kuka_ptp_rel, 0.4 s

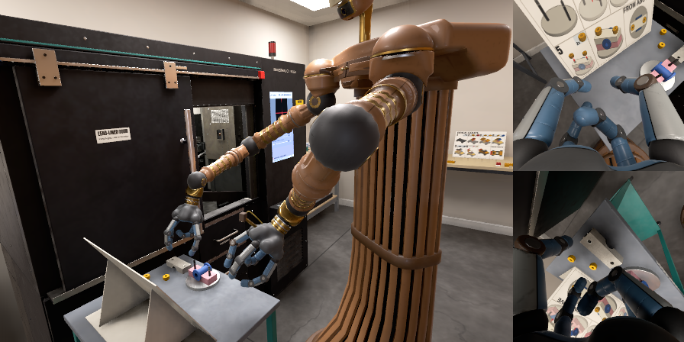R joints 52 63 -103 94 56 -55 -78, 755 -185 946, 34 26 -90, -60 80 0, 129, tips 0 -74 179, -26 0 113, 0 75 179, -49 0 179. L joints 44 85 -140 134 2 -78 -105, 567 182 1009, 71 -2 -71, 48 -72 50, 56, tips 0 44 182, 32 0 179, 0 -32 179, 26 0 113. Torso joints 530. Base. Camera 665 937 1492, -22 -95 -22, -97 23 -5

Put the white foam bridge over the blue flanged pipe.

R: PTP_REL {A1 -1.47, A2 -1.18, A3 -0.06, A4 -2.82, A5 -0.38, A6 1.30, A7 -0.83}
R: GRIP(129.4)
L: GRIP(56.9)
